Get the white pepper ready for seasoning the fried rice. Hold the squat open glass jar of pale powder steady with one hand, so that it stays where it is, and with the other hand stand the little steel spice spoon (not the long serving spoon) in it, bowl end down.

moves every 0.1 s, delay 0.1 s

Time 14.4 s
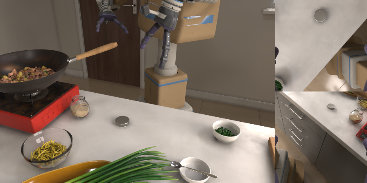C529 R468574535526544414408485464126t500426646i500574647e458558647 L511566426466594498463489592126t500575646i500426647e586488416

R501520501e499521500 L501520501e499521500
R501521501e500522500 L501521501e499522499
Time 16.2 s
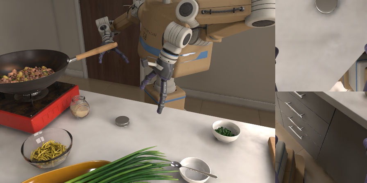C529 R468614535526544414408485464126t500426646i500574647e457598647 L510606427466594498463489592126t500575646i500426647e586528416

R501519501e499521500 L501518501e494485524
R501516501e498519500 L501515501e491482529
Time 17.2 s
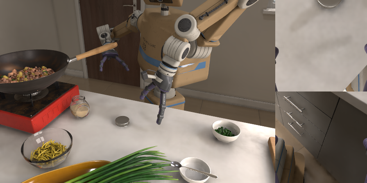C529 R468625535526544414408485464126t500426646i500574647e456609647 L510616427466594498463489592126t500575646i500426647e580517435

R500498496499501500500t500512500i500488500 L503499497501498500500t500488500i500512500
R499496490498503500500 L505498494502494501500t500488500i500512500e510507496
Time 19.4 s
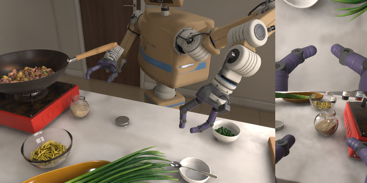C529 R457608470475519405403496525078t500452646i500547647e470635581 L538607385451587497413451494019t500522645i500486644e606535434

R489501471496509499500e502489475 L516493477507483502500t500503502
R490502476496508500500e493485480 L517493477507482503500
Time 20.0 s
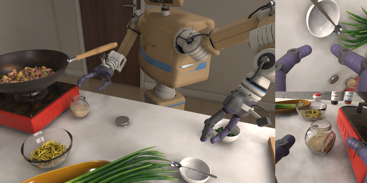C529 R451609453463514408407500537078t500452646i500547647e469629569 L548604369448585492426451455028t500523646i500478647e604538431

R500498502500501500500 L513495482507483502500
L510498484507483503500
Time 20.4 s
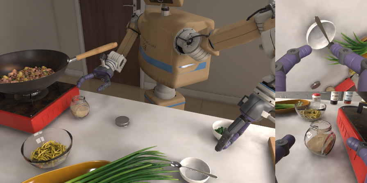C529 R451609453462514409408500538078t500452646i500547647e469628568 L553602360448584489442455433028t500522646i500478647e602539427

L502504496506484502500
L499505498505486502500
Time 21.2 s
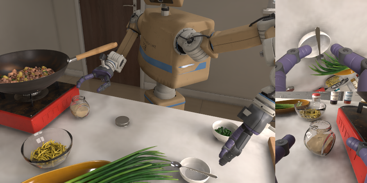C529 R451609453462514409408500538078t500452646i500547647e469628568 L553608357448584484467463413028t500522646i500478647e604545425

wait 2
R501497502 L502498502
L502497503
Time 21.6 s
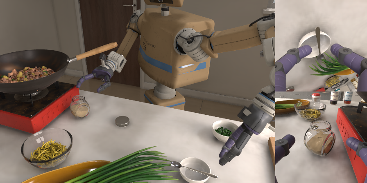C529 R451609453462514409408500538078t500452646i500547647e469628568 L553608357448584484467463413028t500522646i500478647e604545425

hold
R500498502
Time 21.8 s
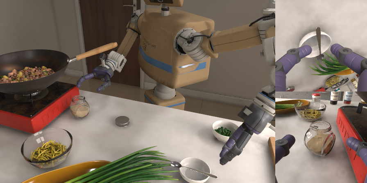C529 R451608453462514409408500538078t500452646i500547647e469628568 L554607357448584484467463413028t500522646i500478647e604545425

hold
hold
Re491494500
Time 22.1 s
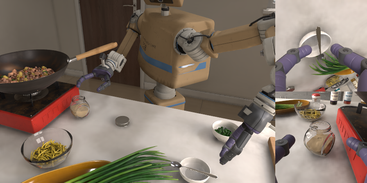C529 R451608453462514409408500538078t500452646i500547647e469628568 L553607357448584484467463413028t500522646i500478647e604545425

Re477485502
Re469477502
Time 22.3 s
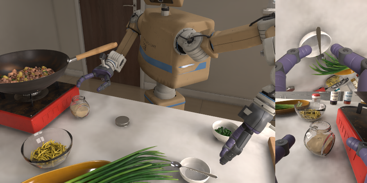C529 R451608453462514409408500538078t500452646i500547647e468627568 L553607357448584484467463413028t500522646i500478647e604545425

Re468472502
Re471470500
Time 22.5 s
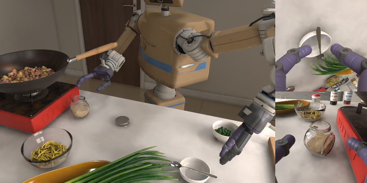C529 R451608453462514409408500539078t500452646i500547647e461623569 L553607357448584484467463413028t500522646i500478647e604545425

R501499501t500504500i500496500e475469499 L501499501t500497500i500503500
R499502496t500502500i500495500e487479495 L500503500t500496499i500506499
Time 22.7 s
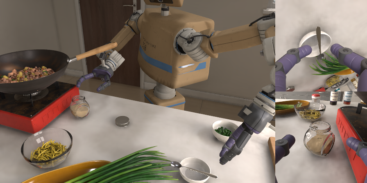C529 R451608453462514409408500539078t500452646i500547647e455617570 L553607357448584484467463413028t500522646i500478647e604545425

R496505490t500502500i500497500e499491492 L498509500t500497500i500503500
R495508485500499500500t500502500i500495500 L497514498500501500500t500496499i500506498
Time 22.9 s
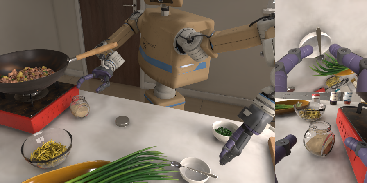C529 R450609451462514409408500539072t500455646i500543647e451612569 L553609357448584484467463413021t500520646i500481646e604545425

R494508483i500499500 L497516497t500500501i500499500
R492507481t500502500i500495500 L496517498499501499500t500501500i500499500
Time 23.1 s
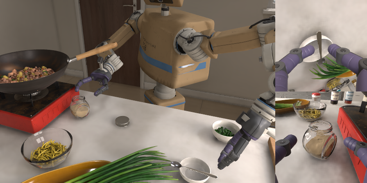C529 R449611448462514408407500538070t500456646i500542647e452611567 L552612356448584485466463414018t500518646i500483646e604547424

R492503480i500502500 L494516498499501500500i500498501
R493500482i500502500 L494514499
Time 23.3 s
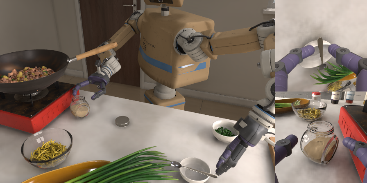C529 R447613443462514408407500538067t500457646i500540647e454611564 L551616355448584485465463414020t500519646i500482646e603549423

R495499485 L494511499
R496498489 L495507500
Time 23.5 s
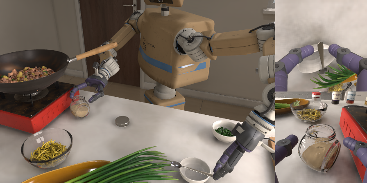C529 R445613439463514408407500538069t500457646i500542647e456610561 L550619354448584485465463414021t500519646i500482647e603551421

R497498493 L497504501
L499502501
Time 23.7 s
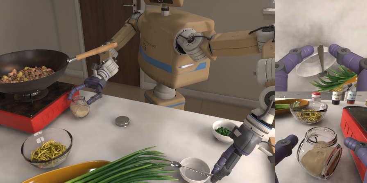C529 R445613437463514408407500538069t500457646i500543647e458609559 L549621354448584485465463414021t500519646i500482647e603552421

hold
hold
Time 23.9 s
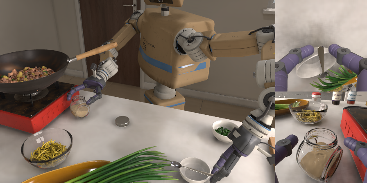C529 R444613436463514408407500538069t500457646i500543647e458609558 L549622354448584485465463414021t500519646i500482647e602552420

Rt500505500i500495500 L500498502t500496500i500505500
hold
Rt500505500i500495500 Lt500496500i500505500
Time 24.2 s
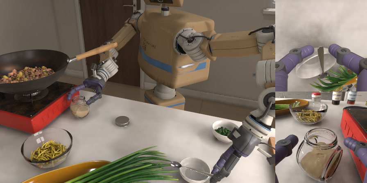C529 R444613436463514408407500538068t500458646i500542647e458609558 L549622354448584485465463414020t500519646i500482647e602552420

Rt500505500i500495500 Lt500496500i500505500
Rt500505500i500495500 Lt500496500i500505500
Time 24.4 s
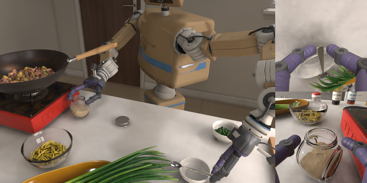C529 R444613436463514408407500538060t500462646i500538647e458609558 L549622354448584485465463414013t500516646i500486647e602552420

Rt500505500i500495500 Lt500496500i500505500
Rt500505500i500495500 Lt500496500i500505500
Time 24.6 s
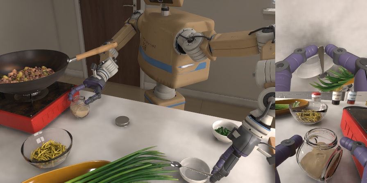C529 R444613436463514408407500538054t500465646i500536647e458609558 L549622354448584485465463414008t500513646i500489647e602552420

Rt500505500i500495500 Lt500496500i500505500
Rt500501500i500495500 Lt500496500i500505500
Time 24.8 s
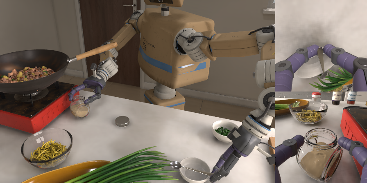C529 R444613436463514408407500538049t500467646i500533647e458609558 L549622354448584485465463414003t500511646i500491647e602552420

Rt500502500i500498500 Lt500495500
Rt500506498i500492498 Lt500498499i500505498
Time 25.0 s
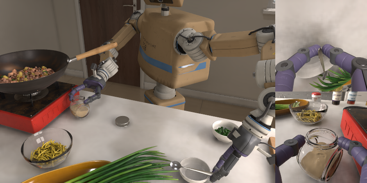C529 R444613436463514408407500538047t500468646i500532647e458609558 L549622354448584485465463414000t500509646i500493647e602552420

Rt500511497i500486496 Lt500495497i500510494
Rt500513497i500484496 L501498502t500490495i500516492
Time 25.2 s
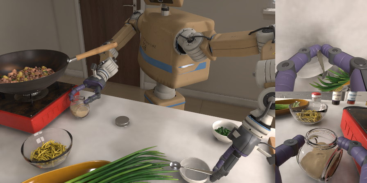C529 R444613436463514408407500538046t500468646i500531647e458609558 L549622354448584485465462414000t500507646i500495647e602552420

L501495502t500493497i500510495
Ri500484496 L500492502t500495499i500507498
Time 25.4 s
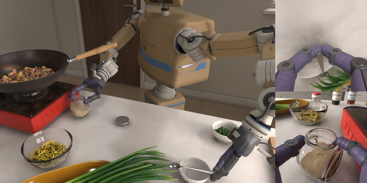C529 R444613436463514408407500538044t500469646i500530646e458609558 L549622354448584485465463414000t500507645i500496646e602552420

Rt500512497 L500487502
L500482502t500494498i500510496
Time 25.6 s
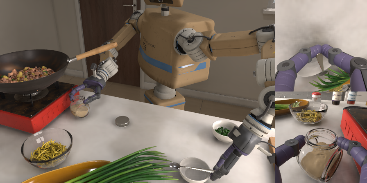C529 R444613436463514408407500538044t500470646i500530646e458609558 L549621354448584485465463414000t500507646i500495647e602552420

L500478501t500492496i500512494
L501478501t500495497i500508496
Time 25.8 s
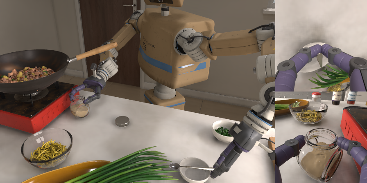C529 R444613436463514408407500538044t500470646i500530646e458609558 L549617354448584484465462414000t500507646i500495647e602550421

L500485502t500494498i500509496
Lt500493497i500511495
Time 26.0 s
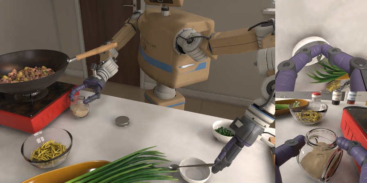C529 R444613436463514408407500538044t500470646i500530646e458609558 L549613354448584485465463414000t500507646i500495647e601548421

Lt500492496i500512494
Lt500491496i500514493
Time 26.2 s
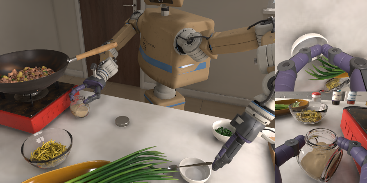C529 R444613436463514408407500538044t500470646i500530646e458609558 L548612354448584485465462414000t500507646i500495647e601547421

Lt500490495i500516492
hold
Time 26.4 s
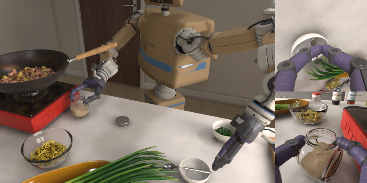C529 R444613436463514408407500538044t500470646i500530646e458609558 L548612354448584485465463414000t500507646i500495647e601547421

Li500515492
L500500503499499499500t500493496i500512493
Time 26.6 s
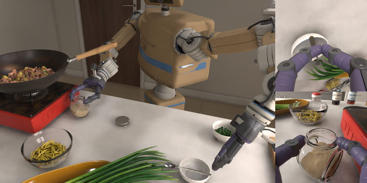C529 R444613436463514408407500538044t500470646i500530646e458609558 L548612354448584485465463414000t500507646i500495647e601547421

L498502505499498498500t500500498i500502497
L495504507498497498500t500509500i500491500
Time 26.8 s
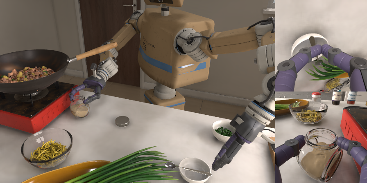C529 R444613436463514408407500538044t500470646i500530646e458609558 L548612354448584484465462414000t500507646i500495647e601547422

L493505508497496498500t500511501i500487501
L492506509497495497500t500509501
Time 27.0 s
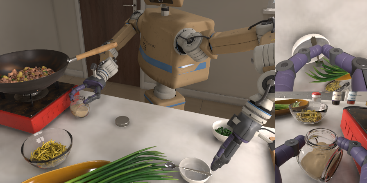C529 R444613436463514408407500538044t500470646i500530646e458609558 L547613355450585482466462414000t500509645i500494646e602548422

L492507510497495497500
L492507508498496498500t500501500i500498500e502508498
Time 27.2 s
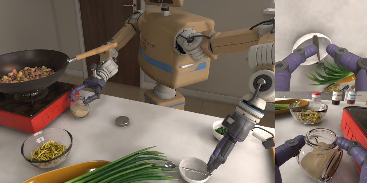C529 R444613436463514408407500538044t500470646i500530646e458609558 L546615357453585478469461414015t500517646i500485647e604548423

L493508504498498499500t500499500
L494509502499499499500
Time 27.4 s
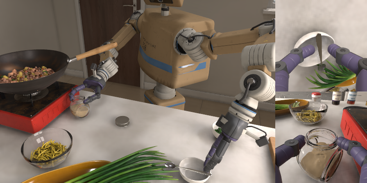C529 R444613436463514408407500538044t500470646i500530646e458609558 L544617358455586476471460413019t500518646i500483647e605550424

L495507500
L497505500t500499500i500501500
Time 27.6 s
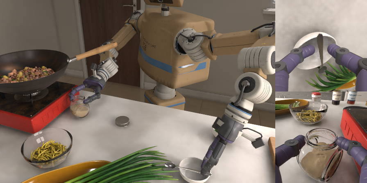C529 R444613436463514408407500538044t500470646i500530646e458609558 L543619358456586474471459413018t500517646i500483647e605551423

L498504500
L499502500
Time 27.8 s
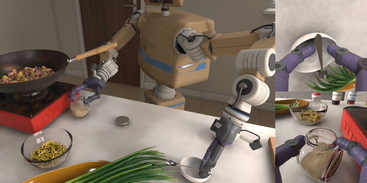C529 R444613436463514408407500538044t500470646i500530646e458609558 L542620358456586475471460413017t500517646i500484647e604552422

hold
hold
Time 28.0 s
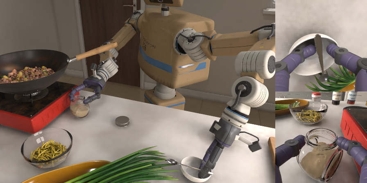C529 R444613436463514408407500538044t500470646i500530646e458609558 L541621358456586475471460413014t500516646i500485646e604552422

hold
hold
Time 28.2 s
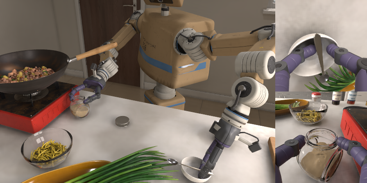C529 R444613436463514408407500538044t500470646i500530646e458609558 L541621357456586475471460413014t500516646i500485646e604552422

Lt500501500i500498500
Lt500496500i500504500
